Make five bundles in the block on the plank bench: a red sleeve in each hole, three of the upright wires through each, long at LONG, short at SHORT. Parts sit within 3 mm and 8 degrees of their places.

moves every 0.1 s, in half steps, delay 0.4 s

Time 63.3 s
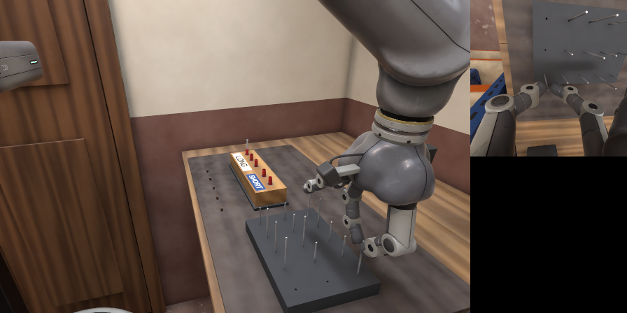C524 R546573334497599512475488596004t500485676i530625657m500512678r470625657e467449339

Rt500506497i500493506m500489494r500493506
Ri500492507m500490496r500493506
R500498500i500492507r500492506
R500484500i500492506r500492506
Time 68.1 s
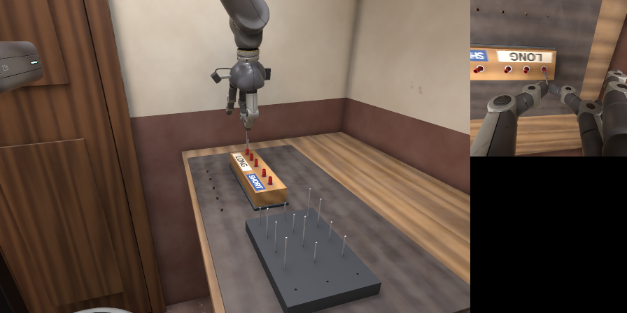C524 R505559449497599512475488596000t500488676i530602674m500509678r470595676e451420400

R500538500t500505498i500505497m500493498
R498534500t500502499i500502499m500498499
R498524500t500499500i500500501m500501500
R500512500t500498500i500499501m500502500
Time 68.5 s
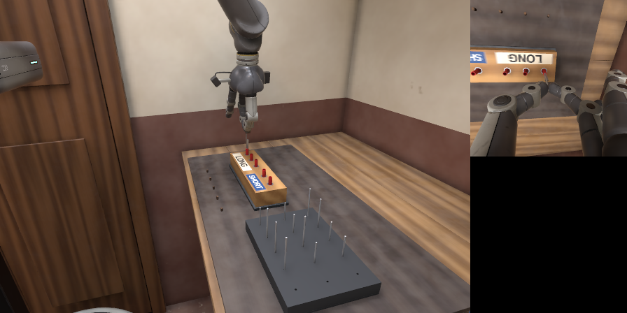C524 R505562449497599512475488596000t500488676i530602674m500509678r470595676e452421401

Rt500496500m500503500
Rt500495500i500498501m500504500
Rt500495500i500511493m500505500r500514493
Ri500517488r500520489
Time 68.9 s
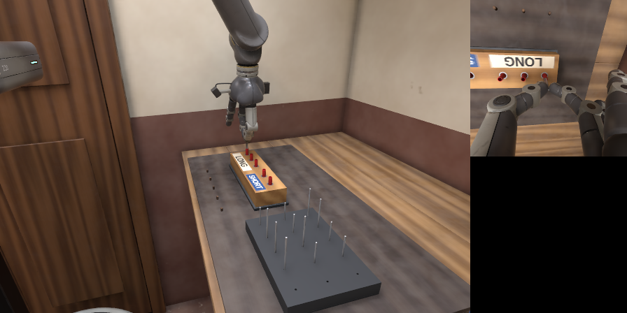C524 R505569449497599512475488596001t500487676i530602674m500511678r470595676e454426402

Ri500514490r500520488
R500486498i500509493r500515489
R499468494i500508493m500501500r500510492e486476498
R503460465i500507494r500507494
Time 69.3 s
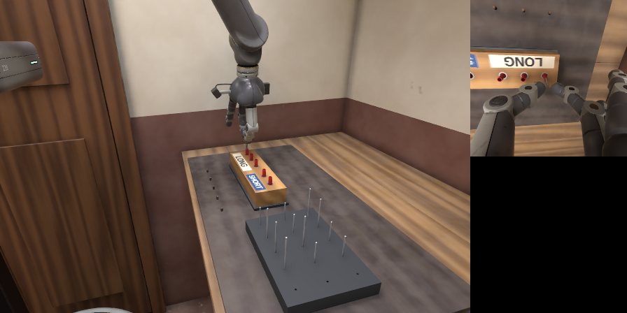C524 R505569449497599512475488596010t500482676i530607671m500515678r470603673e454426402

R506466428
R509482402i500503498r500502498
R510496392
R510504392r500501499
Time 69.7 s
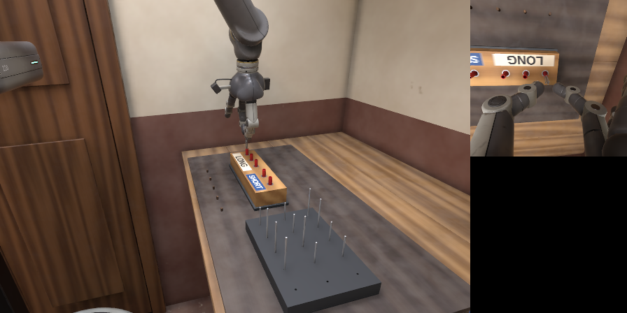C524 R505564448497599512475488596013t500481676i530621660m500517678r470621660e453424402

R510506392
R512506391i500502498
R512506391
R510506392
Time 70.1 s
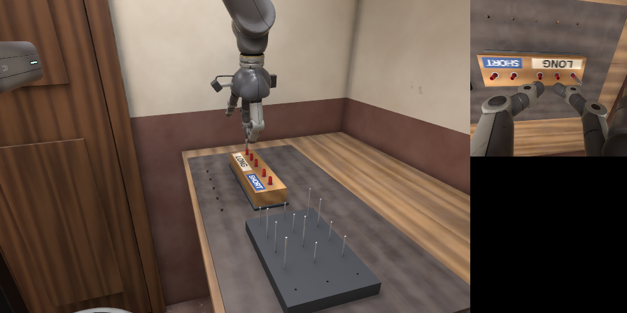C524 R507561426497599512475488596013t500481676i530624658m500517678r470624657e453417389

R509506390
R509506390e502502443
R510506392
R512506391
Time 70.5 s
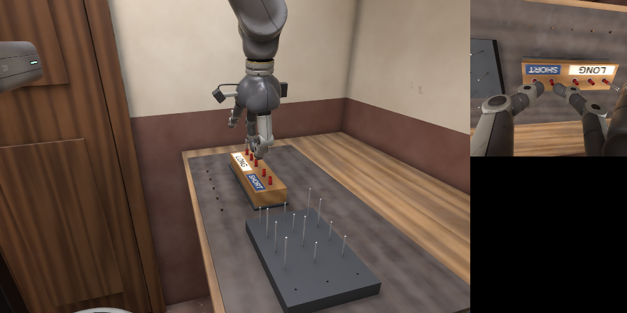C524 R510563402497599512475488596013t500481676i530623659m500517678r470624657e455416374

R511506389
R509506390
R510506392
R510506396
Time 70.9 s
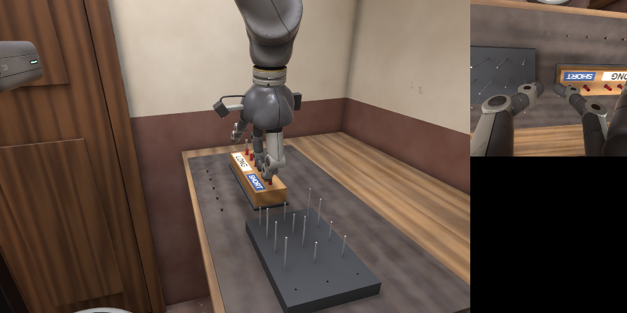C524 R512564377497599512475488596013t500481676i530623659m500517678r470624657e456416360

R511508400
R505512421
R503514449
R503510475
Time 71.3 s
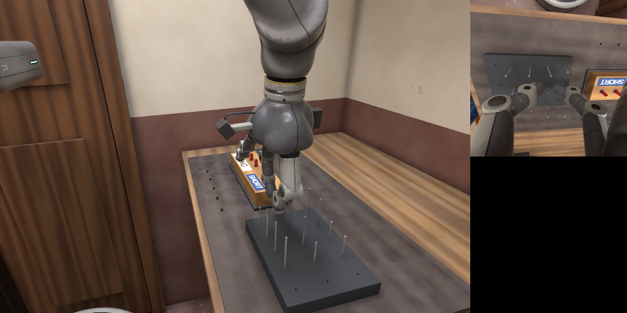C524 R514565353497599512475488596013t500481676i530623659m500517678r470624657e455419346

hold
hold
hold
R500510500
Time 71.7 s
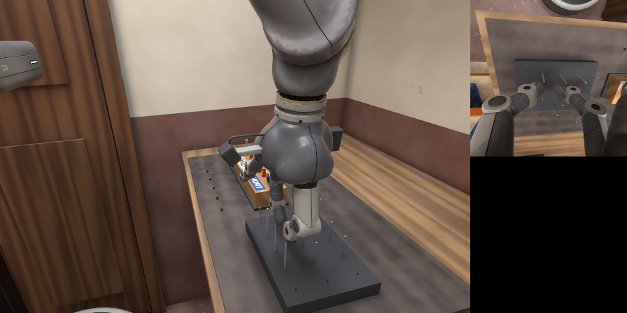C524 R516568337497599512475487596013t500481676i530623659m500517678r470624657e455423336

R502520500
R502524500
R500522500
R498512500
